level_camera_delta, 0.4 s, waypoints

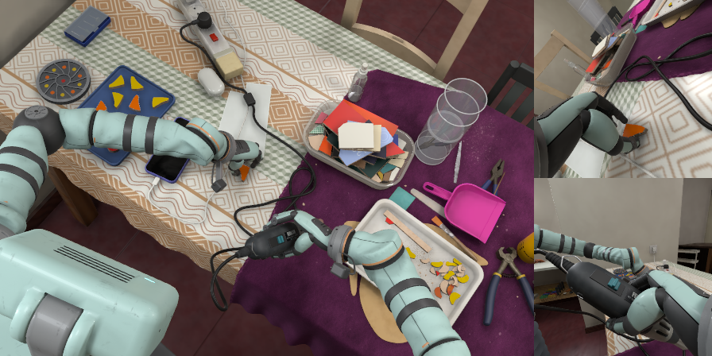R 72 995 359, -79 58 -21, -37 -18 91, 25, tips 11 16 104, 17 57 107, 2 50 105. L 28 1143 578, 0 100 0, -87 0 -49, 16, tips 13 -19 105, 13 -59 105, 6 -37 63. Base. Camera 1155, 6 90 44, 100 -7 0

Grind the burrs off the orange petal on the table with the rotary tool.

R500499500500500500485t503513498i500490498m501498499 L499500499500500500498t500497500i500502500m500501500 B500500500
